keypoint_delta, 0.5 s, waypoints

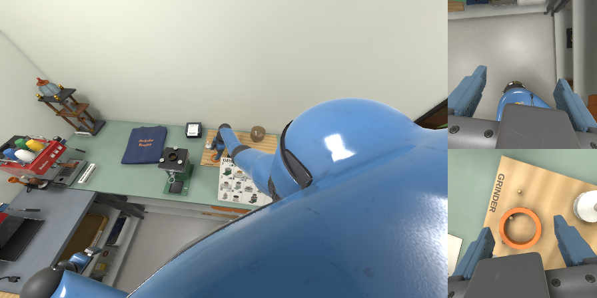R -63 876 575, -31 94 -15, -37 3 93, 83. L -517 709 -38, -32 94 12, 37 1 93, 94. Base. Head -38 55. Camera 1741, 0 82 57, 100 0 0

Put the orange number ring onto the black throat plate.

R502534489499504506499498506 L500500500 B500500500
